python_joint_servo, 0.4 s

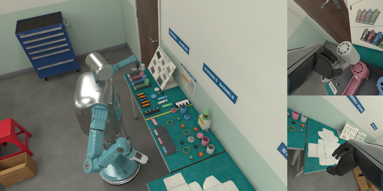R joints -22 50 63 132 59 -101 23, 287 -521 330, 1 0 -100, 91 -42 1, 38, tips 15 20 125, 21 73 125, 4 73 125. L joints 1 49 23 74 15 -74 61, 325 723 110, 0 -1 -100, -10 -99 1, 19, tips 15 -28 124, 22 -62 125, 4 -62 125. Torso joints 398. Base. Camera 324 -1121 1536, 1 70 -71, 99 -9 -7
right.servo_j([-0.376, 0.867, 1.096, 2.306, 1.025, -1.762, 0.396])
right.gripper.move(0.038)
right.move_thumb(0.015, 0.020, 0.125)
right.move_index(0.021, 0.073, 0.125)
right.move_middle(0.004, 0.073, 0.125)
left.servo_j([0.009, 0.861, 0.405, 1.295, 0.257, -1.289, 1.059])
left.gripper.move(0.019)
left.move_thumb(0.015, -0.028, 0.124)
left.move_index(0.022, -0.062, 0.125)
left.move_middle(0.004, -0.062, 0.125)
torso.move(0.398)
base.move(0.000, 0.000, 0.000)

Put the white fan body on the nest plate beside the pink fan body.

left.servo_j([0.140, 0.821, 0.364, 1.052, 0.107, -1.282, 1.257])
left.gripper.move(0.004)
left.move_thumb(0.017, -0.048, 0.118)
left.move_index(0.021, -0.048, 0.120)
left.move_middle(0.004, -0.055, 0.122)
